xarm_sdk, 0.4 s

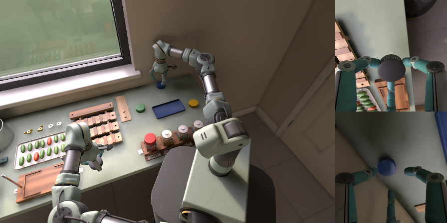R 457 -640 80, 4 -4 -100, 35 93 -2, 66, tips 0 -41 143, 35 21 143, -36 20 143. L 535 17 86, -1 0 -100, -83 55 1, 52, tips 0 35 140, 29 -16 136, -29 -17 137. Base. Camera 97 296 929, 20 -62 -76, -95 -32 1
right.set_servo_cartesian([457.4, -640.3, 79.6, -178.6, 3.0, 159.3])
right.set_gripper_position(395)
right.move_thumb(0.0, -41.0, 143.3)
right.move_index(35.4, 20.7, 143.0)
right.move_middle(-35.6, 20.4, 143.3)
left.set_servo_cartesian([535.3, 17.3, 85.7, 179.5, -0.3, -123.4])
left.set_gripper_position(310)
left.move_thumb(0.0, 34.8, 140.3)
left.move_index(28.7, -16.1, 135.7)
left.move_middle(-29.4, -17.0, 136.7)
base.move(0.0, 0.0, 0.0)

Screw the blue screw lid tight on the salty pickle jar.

right.set_servo_cartesian([458.5, -654.8, 65.5, -178.1, 3.6, 156.5])
right.set_gripper_position(396)
right.move_thumb(0.0, -40.3, 143.2)
right.move_index(35.5, 20.9, 143.1)
right.move_middle(-35.6, 20.3, 143.3)
left.set_servo_cartesian([535.4, 17.0, 85.7, 179.5, -0.2, -123.3])
left.set_gripper_position(221)
left.move_thumb(0.0, 16.8, 132.3)
left.move_index(9.7, -6.6, 127.5)
left.move_middle(-10.4, -5.0, 127.7)
